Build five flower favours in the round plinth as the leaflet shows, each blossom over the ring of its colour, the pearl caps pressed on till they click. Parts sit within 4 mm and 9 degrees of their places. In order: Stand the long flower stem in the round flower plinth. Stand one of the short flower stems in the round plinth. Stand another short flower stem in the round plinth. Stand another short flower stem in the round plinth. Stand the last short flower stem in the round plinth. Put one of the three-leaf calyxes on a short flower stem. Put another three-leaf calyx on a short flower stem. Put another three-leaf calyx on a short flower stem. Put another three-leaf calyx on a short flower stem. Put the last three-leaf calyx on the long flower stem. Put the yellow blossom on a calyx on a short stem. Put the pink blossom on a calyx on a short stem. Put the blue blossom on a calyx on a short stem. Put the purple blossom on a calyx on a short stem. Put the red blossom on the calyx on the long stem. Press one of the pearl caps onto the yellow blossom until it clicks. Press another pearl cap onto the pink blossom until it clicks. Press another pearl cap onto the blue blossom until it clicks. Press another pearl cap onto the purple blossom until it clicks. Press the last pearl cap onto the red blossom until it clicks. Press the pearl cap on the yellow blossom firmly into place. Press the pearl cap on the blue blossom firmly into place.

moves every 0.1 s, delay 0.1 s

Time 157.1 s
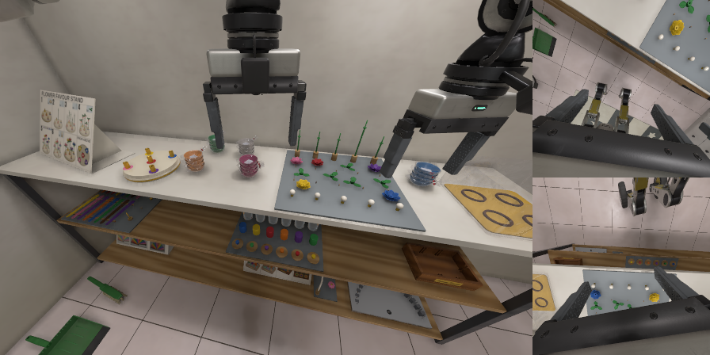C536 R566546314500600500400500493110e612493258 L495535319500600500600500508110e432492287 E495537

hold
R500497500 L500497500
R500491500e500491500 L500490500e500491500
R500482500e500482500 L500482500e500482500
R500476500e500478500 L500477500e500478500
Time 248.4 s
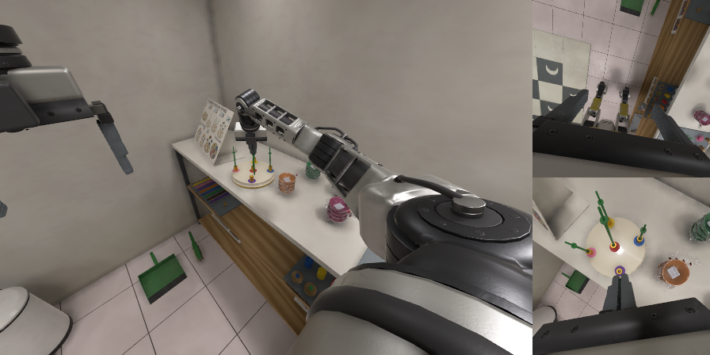C535 R487581411501593538600500497002e536548342 L437536295500600500571500570110e409493230 E455535

R491505510
R494508508
R497507504
R499505501
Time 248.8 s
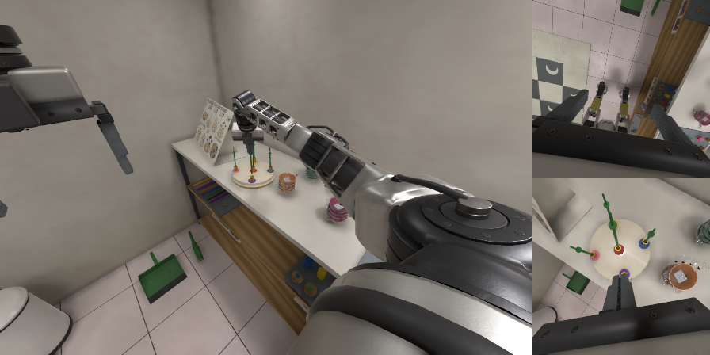C535 R484584415501593537600500498002e531548342 L437536295500600500571500570110e410493230 E455535

R500505500
R500505500
R500505500
R500505500
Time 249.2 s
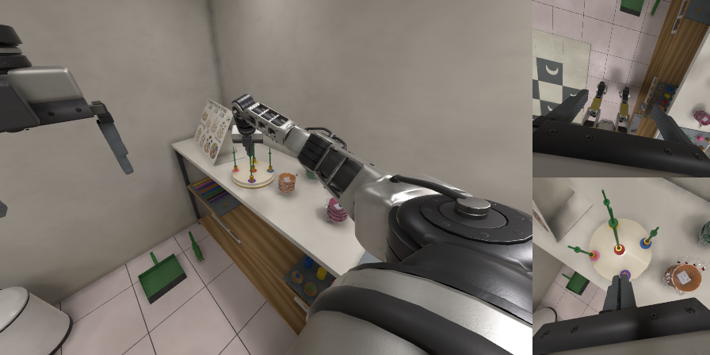C535 R483586415501593538600500498002e531549342 L437536295500600500571500570110e410493230 E455535

R500507500
R500511500
R500513500
R501512500
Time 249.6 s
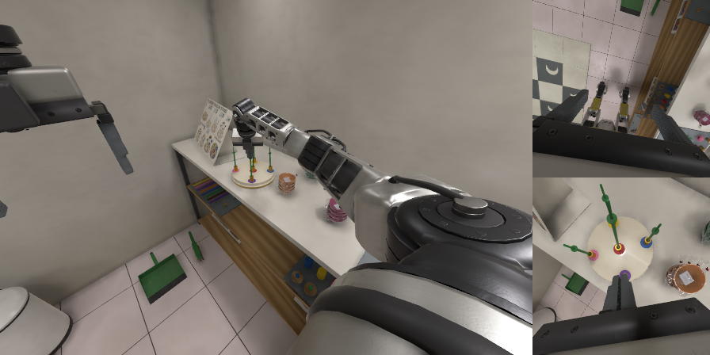C535 R483590415501593538600500498002e531550342 L437536295500600500571500570110e410493230 E455535

R500507500
R500503500
hold
hold
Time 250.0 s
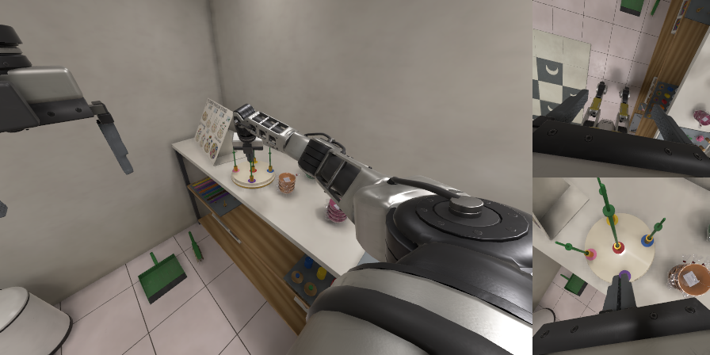C535 R483592415501593538600500498002e531551341 L437536295500600500571500570110e410493230 E455535

R500501500500500500528
hold
hold
hold
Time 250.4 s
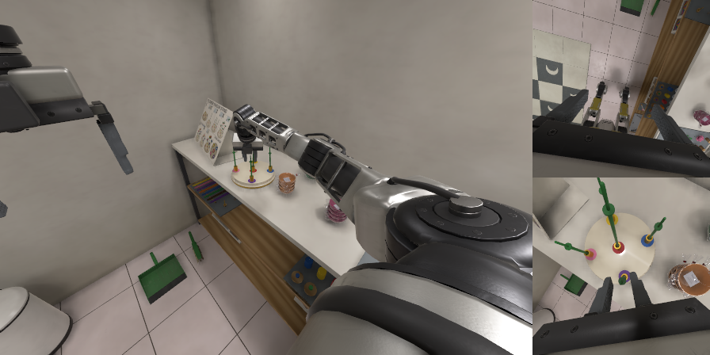C535 R483593415501593538600500498030e531551341 L437536295500600500571500570110e410493230 E455535

R500494500
R500484500
R505475497499499500500
R514470491499497500500
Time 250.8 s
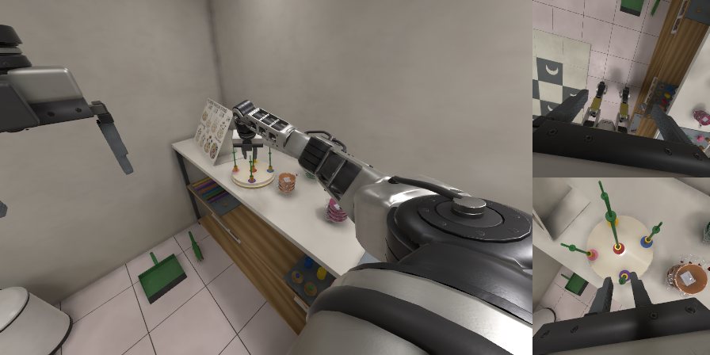C535 R484587414501593537600500498030e532549342 L437536295500600500571500570110e410493230 E455535

R526475483499494500500
R537488476499491499500
R542499473498489499500
R543504471497488499500
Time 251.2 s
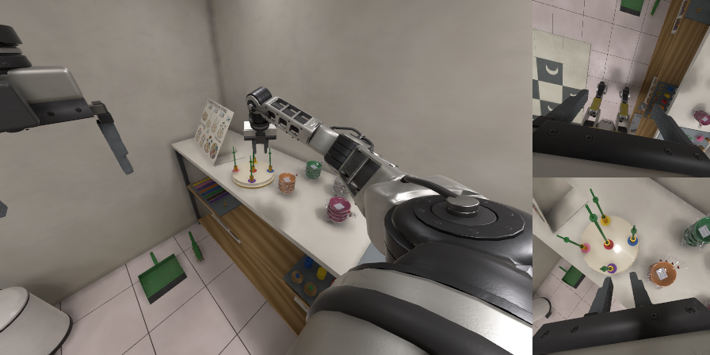C535 R499580405497593536599499511030e553549340 L437536295500600500571500570110e409493230 E455535

R543506471497489499500
R543507471498489499500
R544508471498489499500
R543507471497489499500
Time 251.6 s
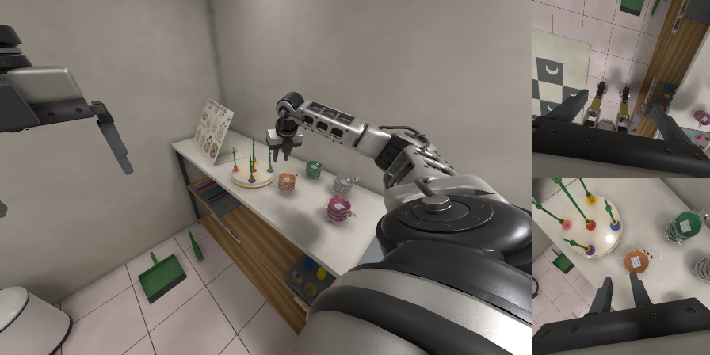C535 R518583392493594533596497527030e578542330 L437536295500600500571500570110e409493230 E455535

R543507471497489499500
R543507470498489500500
R543507470498489500500
R544506471497489499500
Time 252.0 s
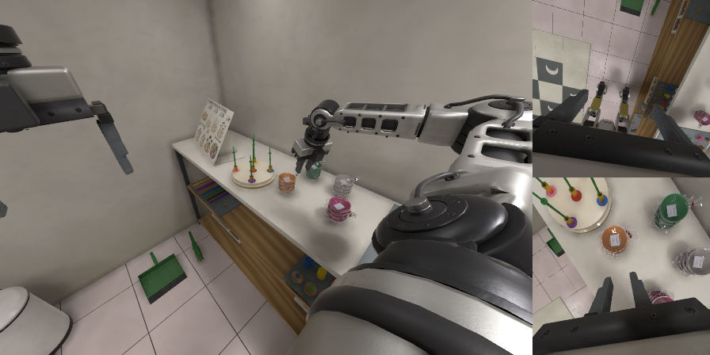C535 R536586379489595529590497543030e594521314 L437536295500600500571500570110e409493230 E455535

R543506472497489499500e517470462
R543507472498489499500e515478462
R543507471498489499500e513483463
R543506471498489499500e512487463
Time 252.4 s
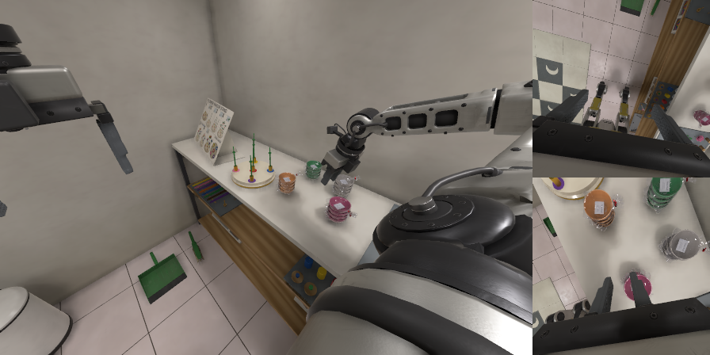C535 R556588366486596524582498558030e601510297 L437536295500600500571500570110e410493230 E455535

R543507471498489499500e510493464
R543507471498489499500e509497465
R543507471498488499500e508500466
R544507472498488499500e507503467
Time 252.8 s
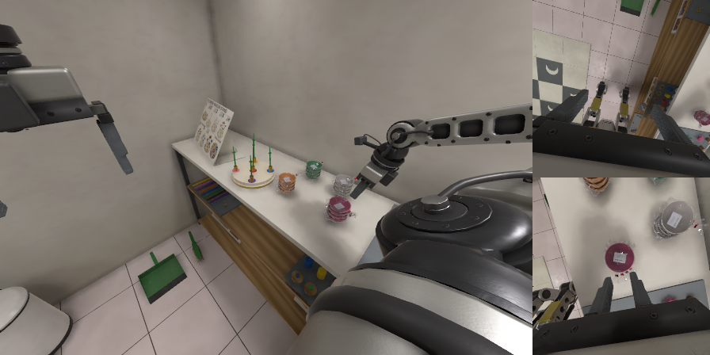C535 R575592353483597519571498571030e605508281 L437536295500600500571500570110e410493230 E455535

R543508472498489499500e506506470
R541509473498490499500e505507473
R538513475498490498500e504509478
R535517477498491498500
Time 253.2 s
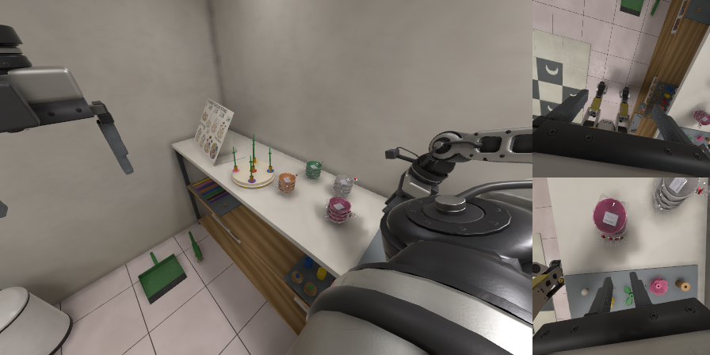C535 R593596341482597514559499581030e607511269 L437536295500600500571500570110e409493230 E455535

R531522480499492499500
R525527483499493499500
R517528489499496499500
R508526495499498499500
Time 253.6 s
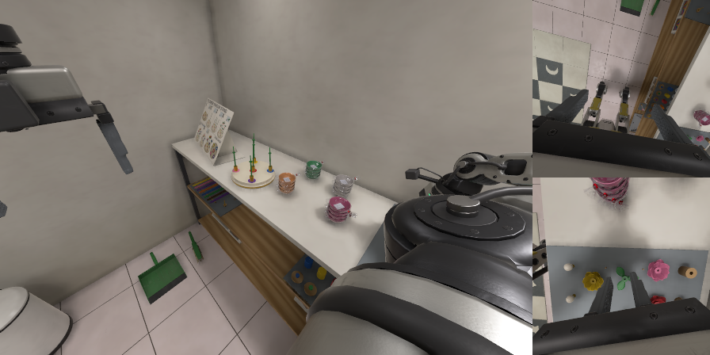C535 R603607334482598511551500586030e609517266 L437536295500600500571500570110e409493230 E455535

R503521498
R501514500
R500508500
R500506500
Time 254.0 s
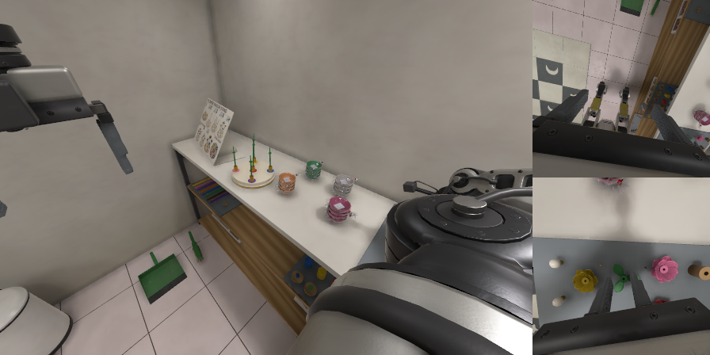C535 R604614333482598510550500587030e609520268 L437536295500600500571500570110e410493230 E455535

R500504500
R500502500
hold
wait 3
R501500500501505502500
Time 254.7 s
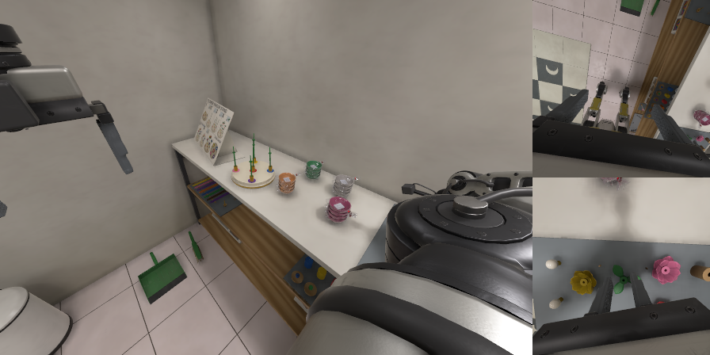C535 R604615333482598510550500587030e610520269 L437536295500600500571500570110e410493230 E455535

R501500500503511503500
R501501500503515503500e499494496
R501501500503516503500e497486502
R502501500504517503500e496484503
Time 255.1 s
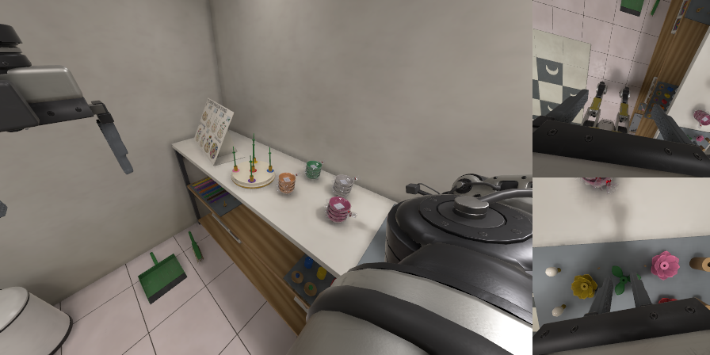C535 R605616333481597517564500577030e609518267 L437536295500600500571500570110e409493230 E455535

R502501500504517504500e497488502
R503503500503517504500
R503507500503516503500
R501513500502509502500
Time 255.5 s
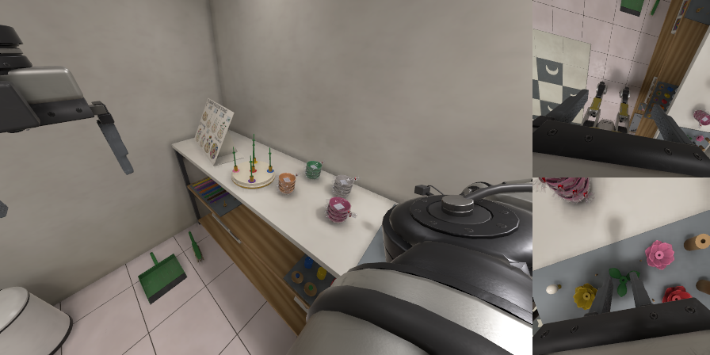C535 R606617333481594527582500557030e608515267 L437537295500600500571500570110e409493230 E455535

R500516500501503501500
R500512500
R500506500
hold
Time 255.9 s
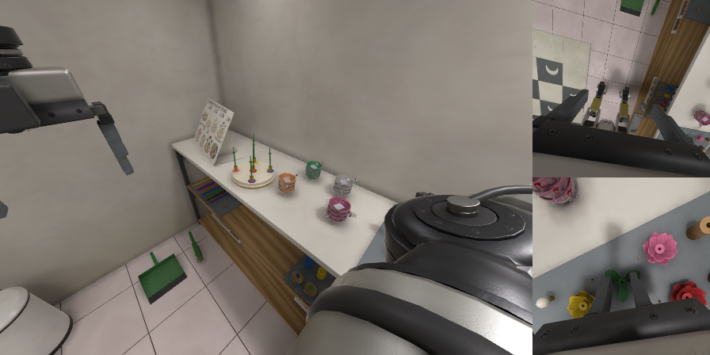C535 R606622333481594529585501553030e609518268 L437537295500600500571500570110e409493229 E455535

hold
R500500500500500500470
hold
hold
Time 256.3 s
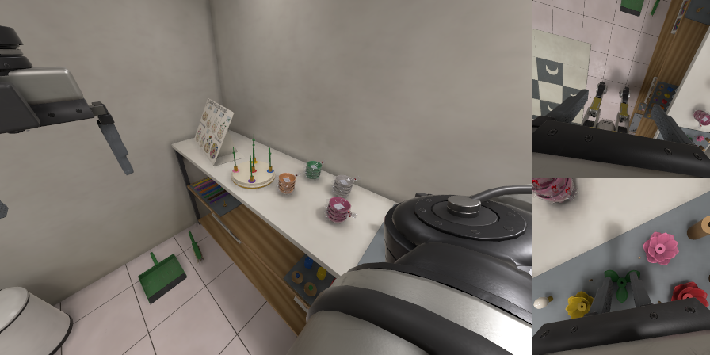C535 R606623333481594529585500553014e609518268 L437537295500600500571500570110e409493230 E455535

hold
R500498500
R499491501500499500500
R496482504500498500500
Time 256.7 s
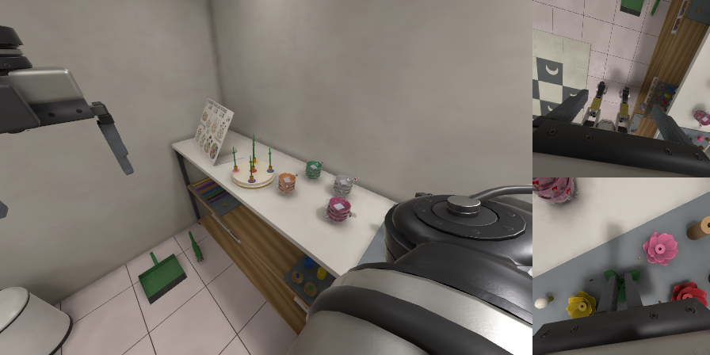C535 R606621334481594529585500553014e609517268 L437537295500600500571500570110e409493229 E455535

R489473513500495500500
R481468521500492500500
R476467526500491500500
R474468528500490500500
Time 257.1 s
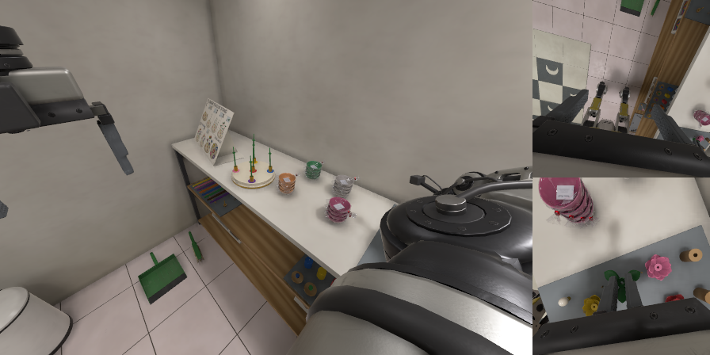C535 R599608342479594527579500562014e607510271 L437537295500600500571500570110e409493230 E455535

R474468528500489500500
R474469529500489500500
R474470530500489501500
R473470530500489501500
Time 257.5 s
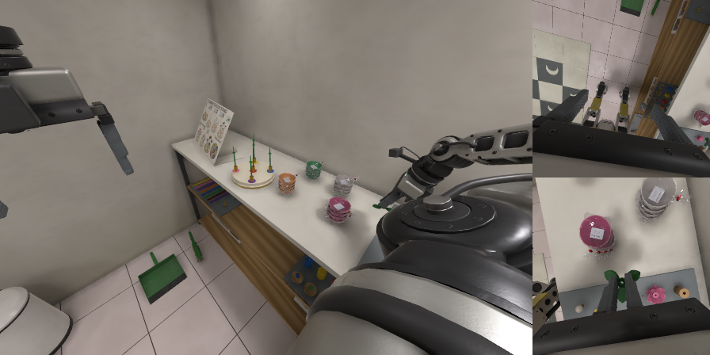C535 R587594355475594523567500574014e605507279 L437537295500600500571500570110e410493230 E455535

R473470529500489500500
R474470529500489500500
R474470530501489500500
R474470529501489500500
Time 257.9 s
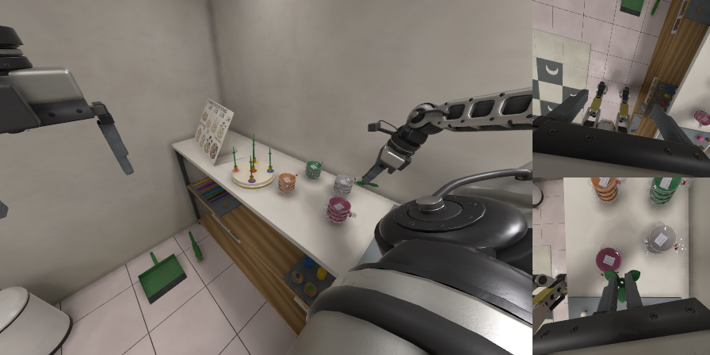C535 R575580368471594518554500584014e602507290 L437537295500600500571500570110e409493230 E455535

R475472528500489500500
R477474526500490500500
R482480520500493501500
R488486513500496501500
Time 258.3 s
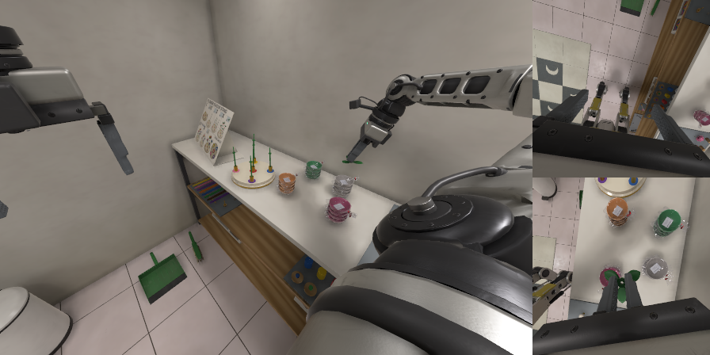C535 R566569379468594514541501591014e599510301 L437537295500600500571500570110e410493229 E455535

R494493506501498500500
hold
hold
hold
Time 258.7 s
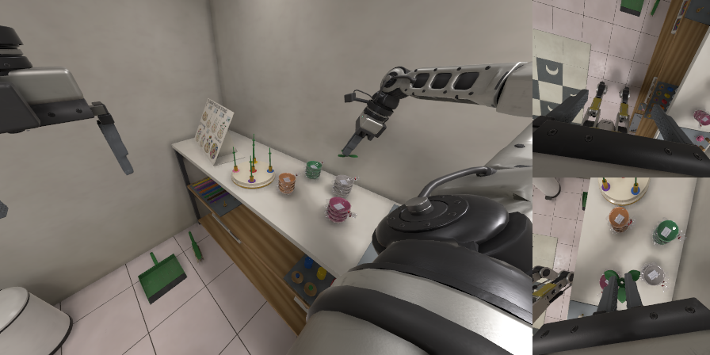C535 R564567380468594514539500592014e598510303 L437537295500600500571500570110e409493230 E455535

hold
B506500500
B516500500
B529500500
R498501502 B540500500
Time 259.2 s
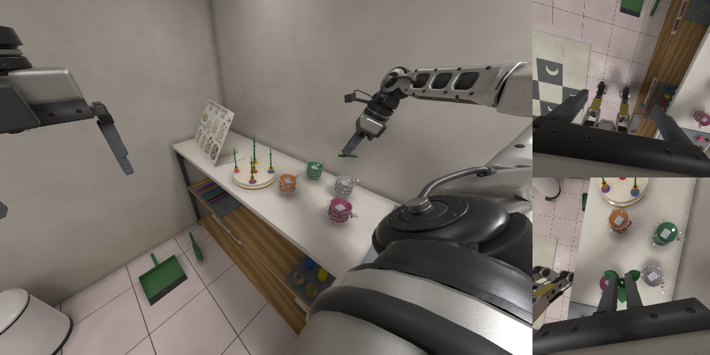C534 R564567380468594514539500592014e596510304 L437536295500600500571500570110e408493231 E455535

B549500500
B556500500
B561500500
B563500500
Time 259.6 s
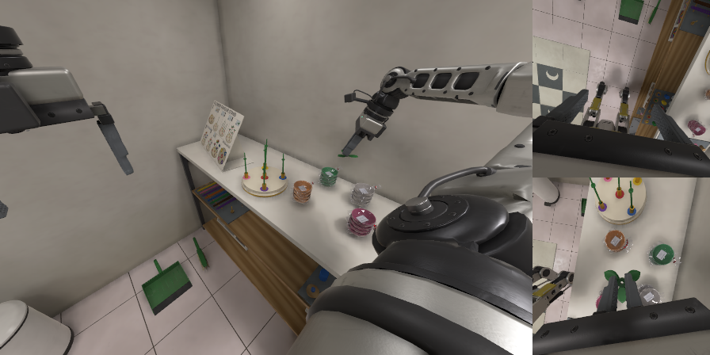C535 R564567380468594514539500592014e596510305 L437536295500600500571500570110e407493232 E455535

B563500500
B562500500
B557500500
B551500500
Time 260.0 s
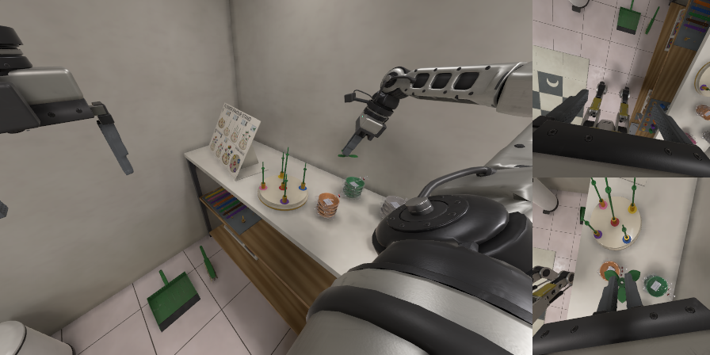C535 R564567380468594514539500592014e596510305 L437537295500600500571500570110e407493232 E455535

B542500500
B532500500
B521500500
B510500500
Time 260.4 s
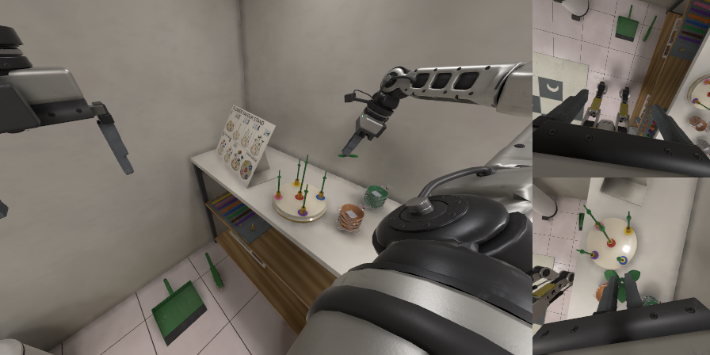C535 R564567380468594514539500592014e598510303 L437537295500600500571500570110e409493230 E455535

hold
hold
hold
hold
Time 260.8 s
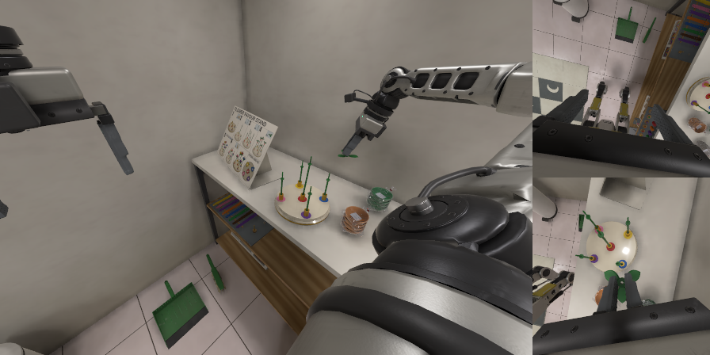C535 R564567380468594514539500592014e598510303 L437536295500600500571500570110e409493230 E455535

hold
hold
R494501506500497500500
R486502514500494500500
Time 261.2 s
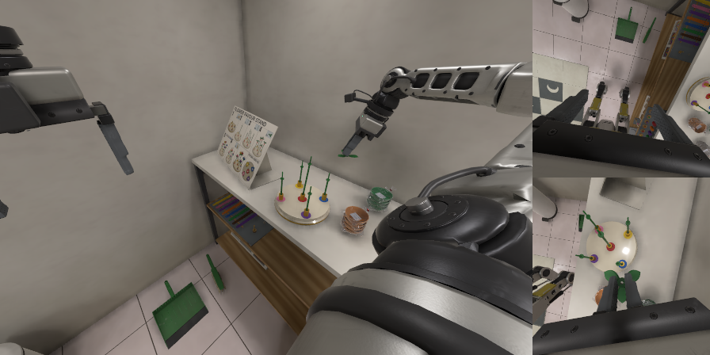C535 R564567381468594514539500592014e598511304 L437537295500600500571500570110e409493230 E455535

R479505523500491500500
R474507528500489500500
R473510529500489500500
R475513526500490499500
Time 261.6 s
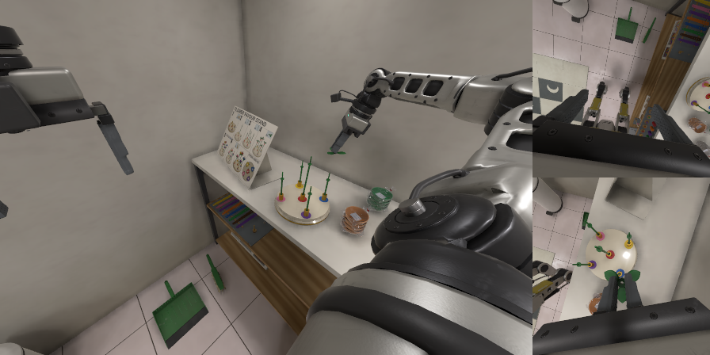C535 R554569391466594508525500597014e591524319 L437537295500600500571500570110e409493230 E455535

R483517517500493500500
R492518509501497500500
R497513504501499500500
R499510501
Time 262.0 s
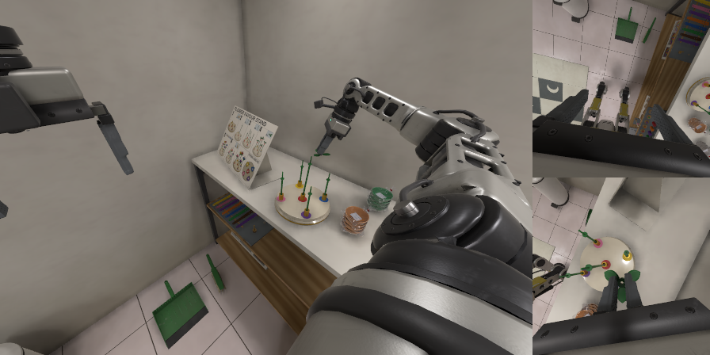C535 R548576397466594506516500599014e585536325 L437537295500600500571500570110e409493229 E455535

R499508500
R500505500
R500502500
hold
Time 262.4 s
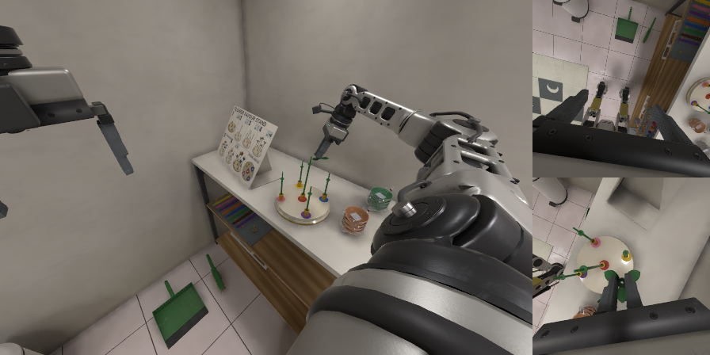C535 R548580397466594505516500599014e585536325 L437537295500600500571500570110e409493230 E455535

hold
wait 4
R491500504
R481501509
R476502511
